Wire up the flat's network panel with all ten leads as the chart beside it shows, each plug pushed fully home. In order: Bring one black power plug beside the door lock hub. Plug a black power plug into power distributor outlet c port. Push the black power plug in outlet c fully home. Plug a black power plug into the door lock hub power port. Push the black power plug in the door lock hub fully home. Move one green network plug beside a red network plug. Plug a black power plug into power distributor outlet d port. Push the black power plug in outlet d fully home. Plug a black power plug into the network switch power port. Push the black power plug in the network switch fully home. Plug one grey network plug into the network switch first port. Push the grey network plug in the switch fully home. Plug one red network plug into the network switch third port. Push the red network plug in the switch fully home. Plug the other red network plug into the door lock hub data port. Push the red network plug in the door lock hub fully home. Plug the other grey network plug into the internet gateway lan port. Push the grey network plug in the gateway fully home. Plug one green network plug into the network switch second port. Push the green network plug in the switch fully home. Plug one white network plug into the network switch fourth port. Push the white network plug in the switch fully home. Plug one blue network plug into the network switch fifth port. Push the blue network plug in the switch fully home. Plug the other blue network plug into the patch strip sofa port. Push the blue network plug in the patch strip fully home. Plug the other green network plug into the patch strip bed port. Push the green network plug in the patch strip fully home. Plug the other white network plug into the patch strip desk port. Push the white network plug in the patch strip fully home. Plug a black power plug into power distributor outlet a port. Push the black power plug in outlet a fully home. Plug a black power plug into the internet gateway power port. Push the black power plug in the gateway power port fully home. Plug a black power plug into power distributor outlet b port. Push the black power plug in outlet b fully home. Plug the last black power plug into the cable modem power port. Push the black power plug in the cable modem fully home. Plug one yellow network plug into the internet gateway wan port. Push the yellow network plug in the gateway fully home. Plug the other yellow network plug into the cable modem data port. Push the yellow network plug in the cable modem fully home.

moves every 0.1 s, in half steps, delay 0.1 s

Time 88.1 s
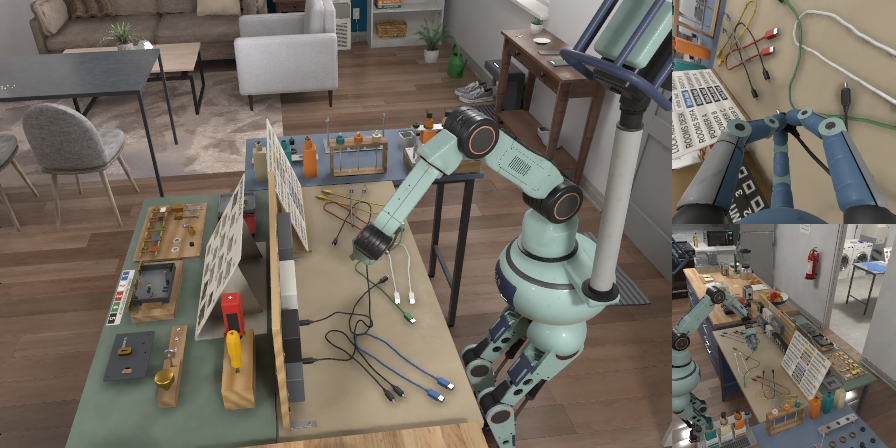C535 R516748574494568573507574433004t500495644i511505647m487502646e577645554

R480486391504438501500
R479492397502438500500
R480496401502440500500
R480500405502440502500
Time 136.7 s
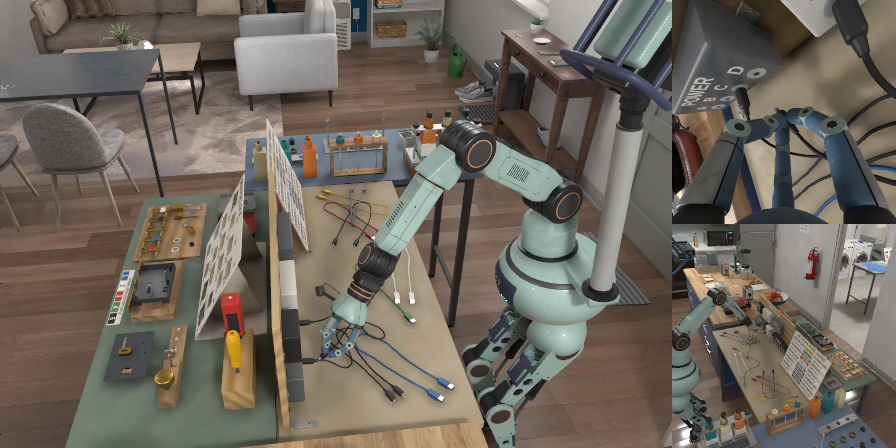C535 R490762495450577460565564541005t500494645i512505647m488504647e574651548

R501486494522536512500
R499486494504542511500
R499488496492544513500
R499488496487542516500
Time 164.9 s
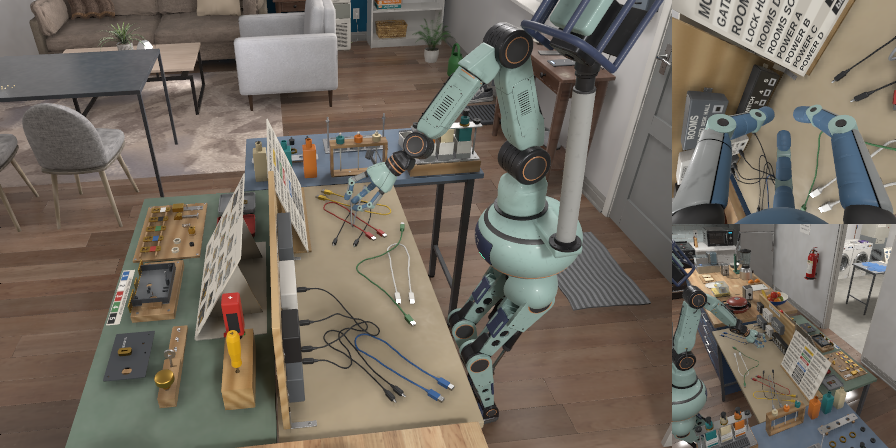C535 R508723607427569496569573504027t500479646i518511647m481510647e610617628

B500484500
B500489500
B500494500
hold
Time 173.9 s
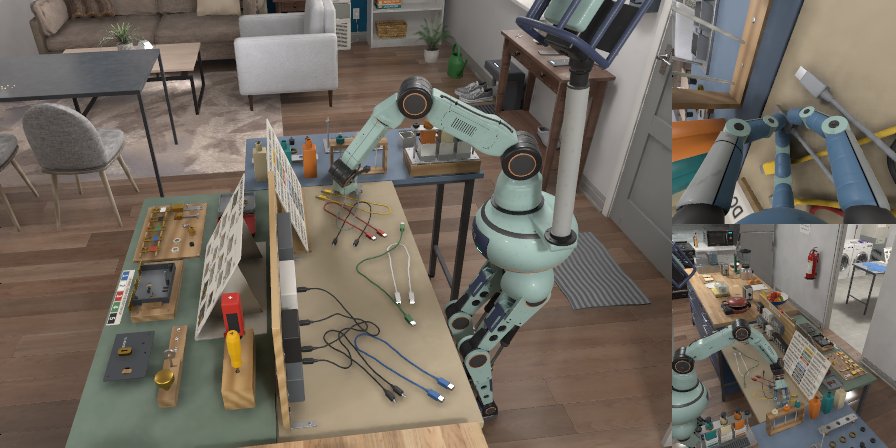C535 R505772705505568573495573432007t500494645i513505646m487505646e555662650

R500476500m516495492
R500470500
R500466498
R499460494
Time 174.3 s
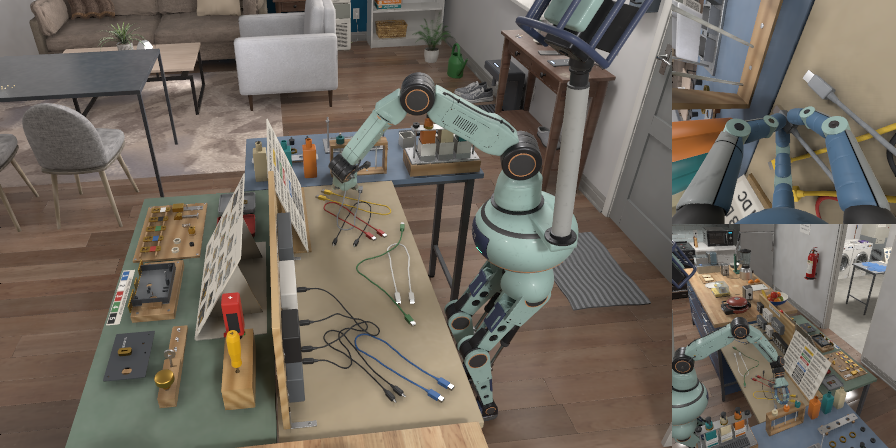C535 R505767705505569573495573432007t500494645i513506646m487506646e557658649

R497442479502494500500
R499428459502486500500t500505498i483495491m517494491
R498428427500476500500
R497440398500468500500
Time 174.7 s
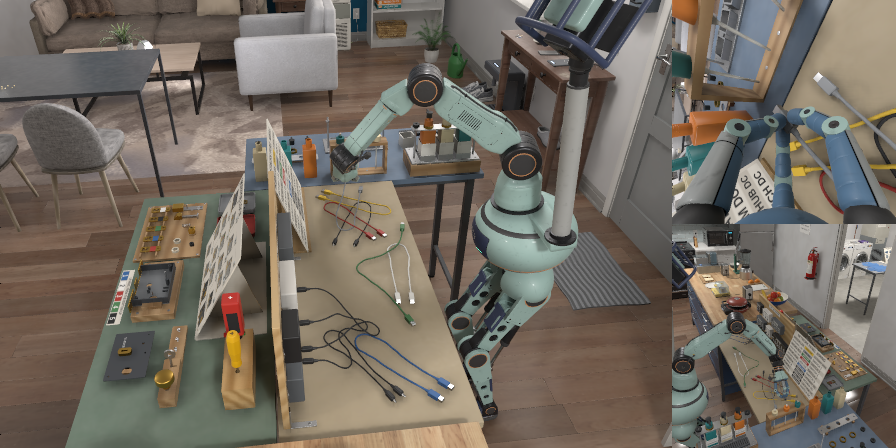C535 R504755701501568573499573432007t500494645i513506646m487506646e563649646

R498460382502466500500
R499476376502462500500m517495491
R499486376500460500500
R501492374500458500500
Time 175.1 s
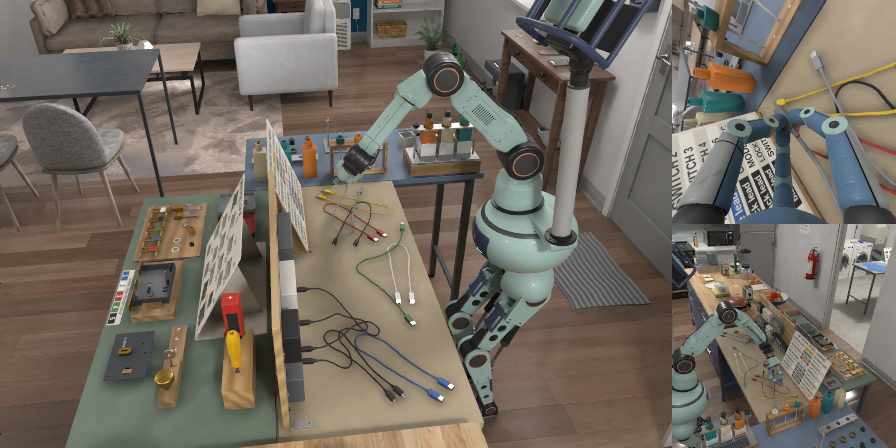C535 R503745676481567572516574435007t500494645i513506646m487506646e573638634

R506494373500454500500
R506496373500452500500
R505498375500452500500
R506500373500452500500
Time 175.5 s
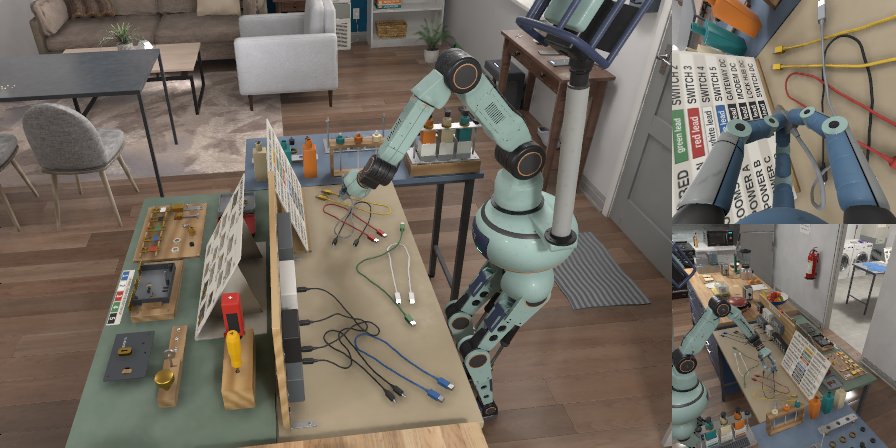C535 R503743648458567562537575445007t500494645i513506646m487506646e580633625

R504502373500450500500t500504498i483496491m517496491
R499502374500450502500
R497504378500452502500
R490506379500454500500t500503498
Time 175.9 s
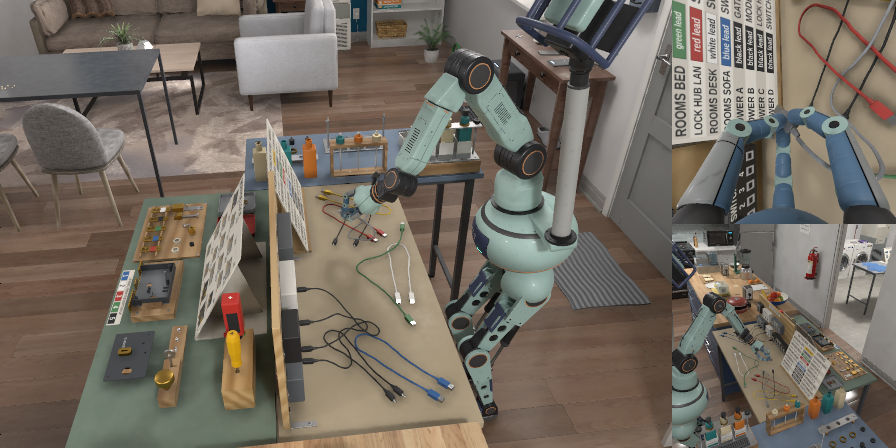C535 R503744615436566540556575465007t500494645i513506646m487506646e586631615

R484508378500454500500
R479510377498454502500
R470514379498458502500
R461518384498460502500
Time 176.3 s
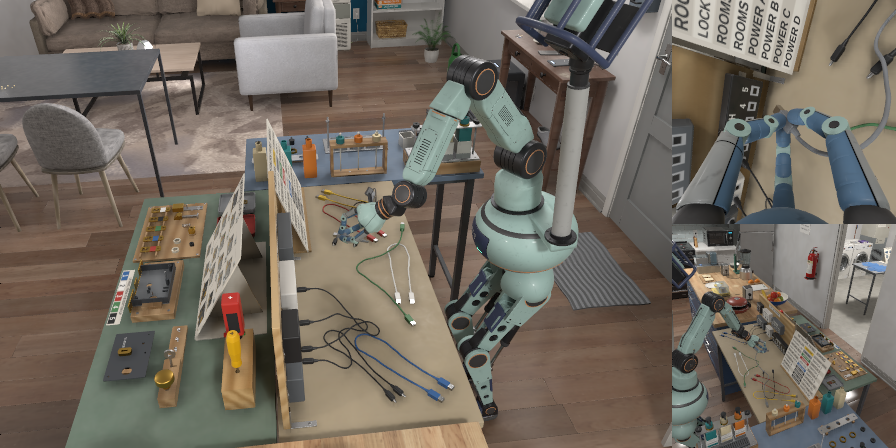C535 R500745591427565519563576484007t500494645i513506646m487506646e586633610

R452524392500464502500
R445526407500468502500t500502499
R443528427498476502500m517495490
R448526450498484500500i482497491
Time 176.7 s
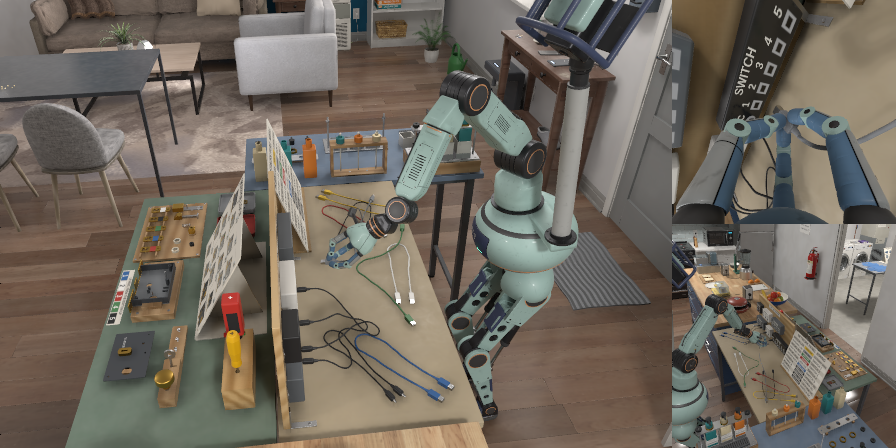C535 R489751565424565497565576503007t500494645i513506646m488507646e578644601

R454522472498490500500
R462520485
R471516491
R477514494i481497490
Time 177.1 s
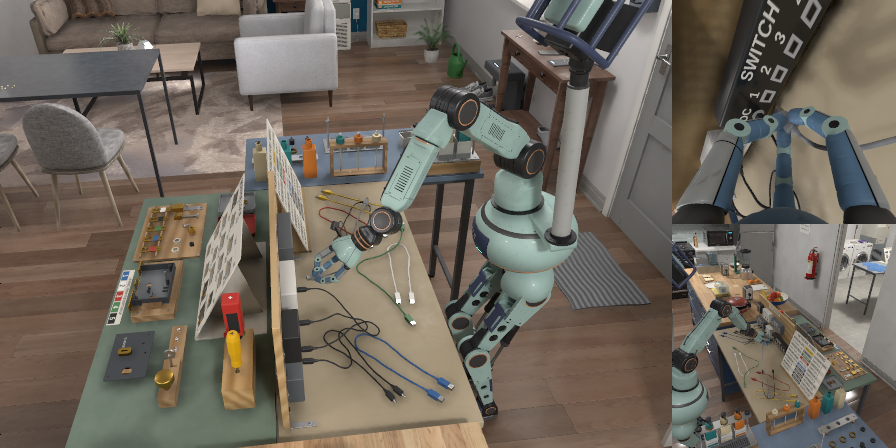C535 R481755559424565492565576506007t500494645i513506646m488507646e574650599

R486508498
hold
Ri481498490
hold
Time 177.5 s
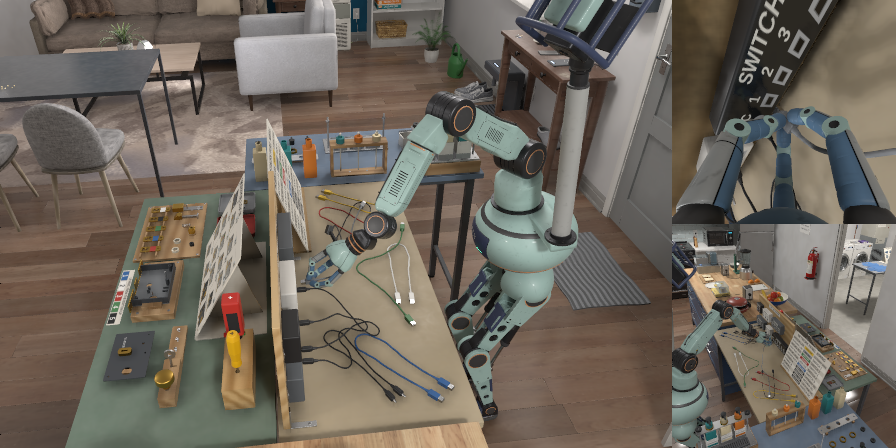C535 R478757558424565492565576506007t500494645i513506646m488507646e572653598

hold
hold
hold
hold
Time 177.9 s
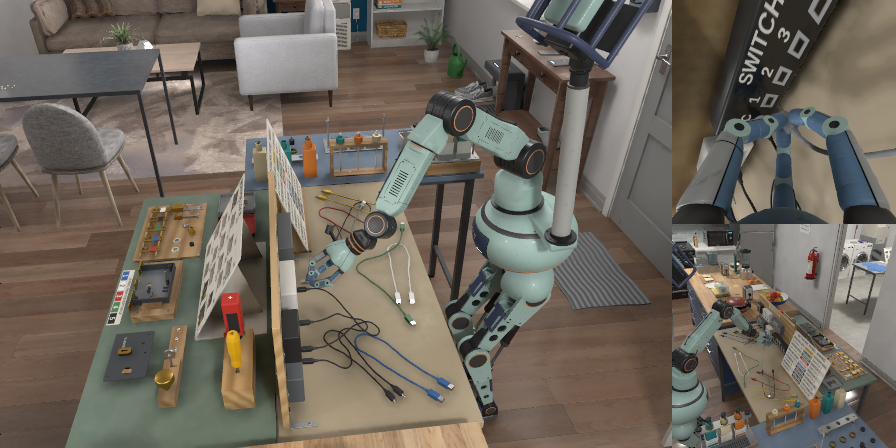C535 R478757558424565492565576506007t500494645i513506646m487507646e572652598

hold
hold
hold
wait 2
Ri482497490
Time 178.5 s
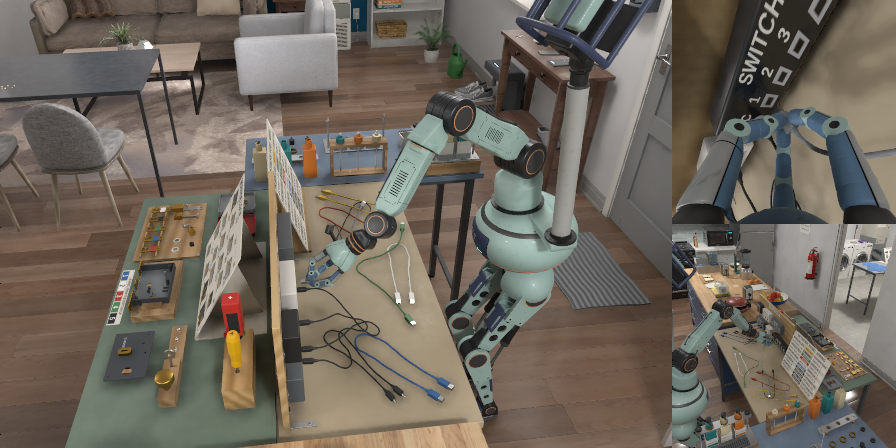C535 R478757558424565492565576506007t500494645i513506646m487507646e572652598

Rm518495490
hold
hold
hold
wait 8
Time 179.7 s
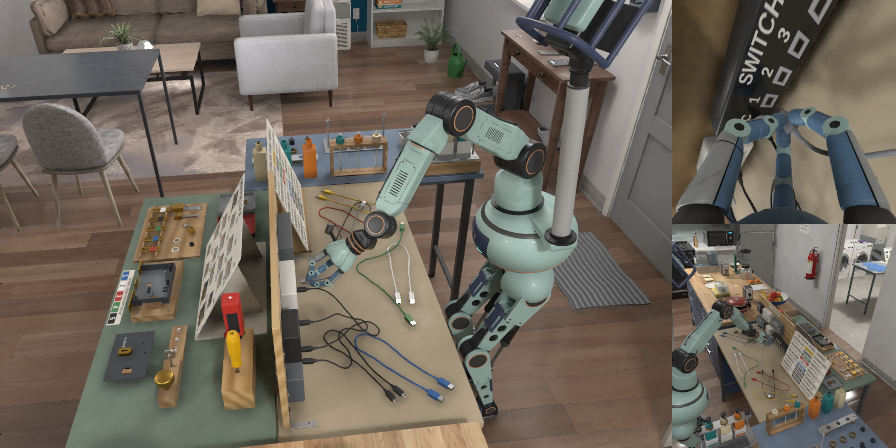C535 R478757558424565492565576506007t500494645i513506646m487507646e572652598

hold
Ri482496490
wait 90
R498500500500500502500
R494498499501502506500t500503499i478495488m522493487
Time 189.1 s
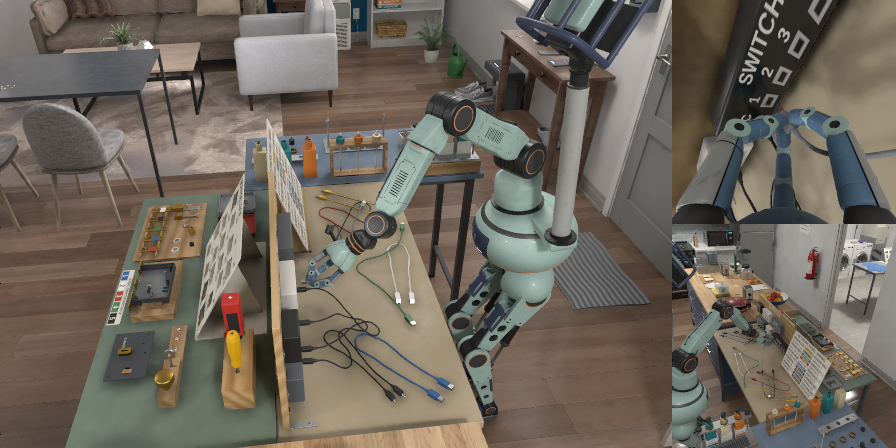C535 R478757558424565492564576506007t500494645i513506646m487507646e572652598

R490498498500504510500i477495487m522493486
R488498498499504508500i478495488m522493487
R488500498
R490500498t500510494i483491490m517491490
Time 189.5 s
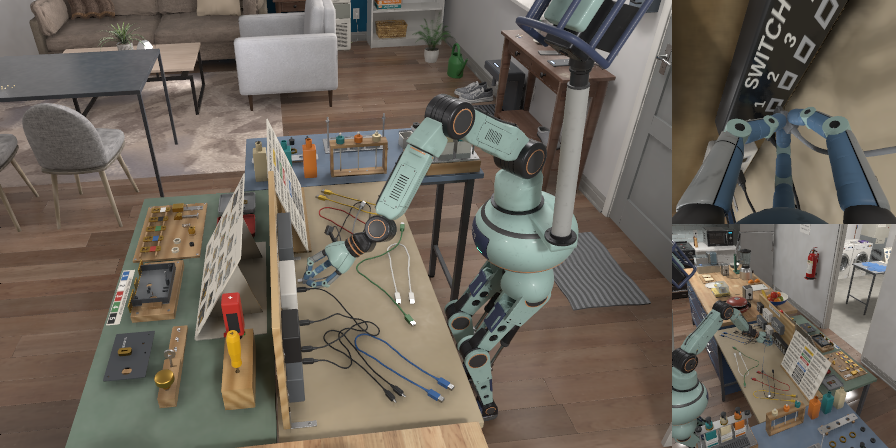C535 R475757558421561494560580504007t500494645i513506646m488506645e571654597

R492500499
R492500499
R490500498
R488500500t500507496
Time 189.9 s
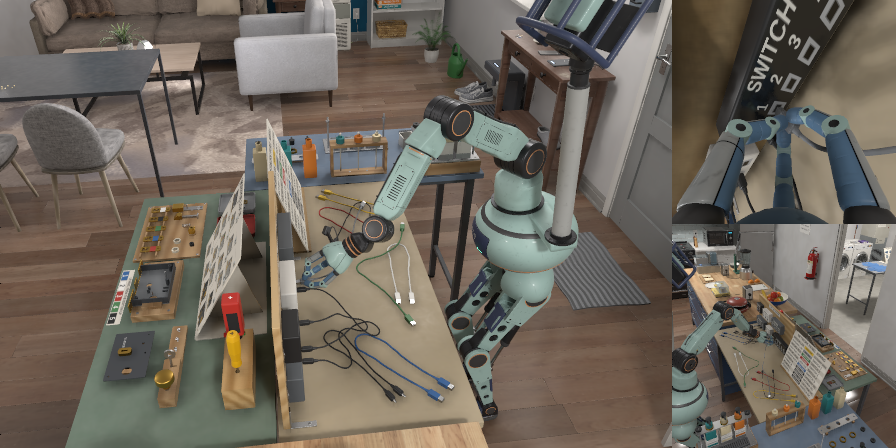C535 R474757557421561493561580504005t500497643i513504645m488507645e571655597

R486502500
R488502498
hold
hold
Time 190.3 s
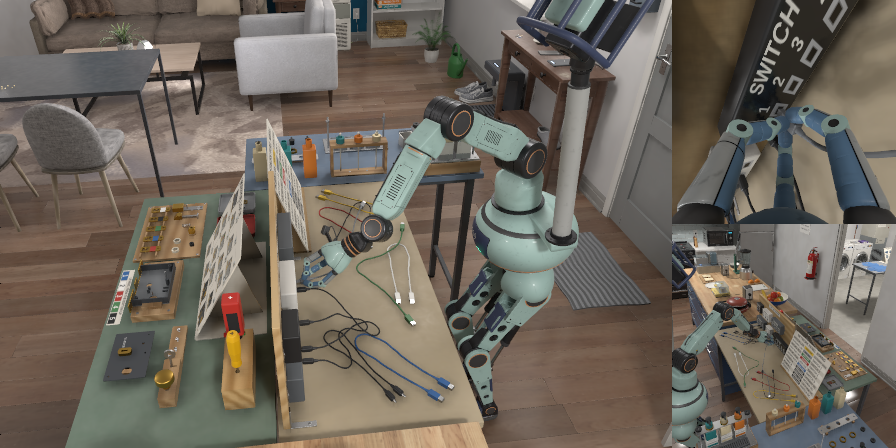C535 R473756557421561493561579504004t500499642i514503645m489508645e570656597

hold
hold
hold
hold
hold
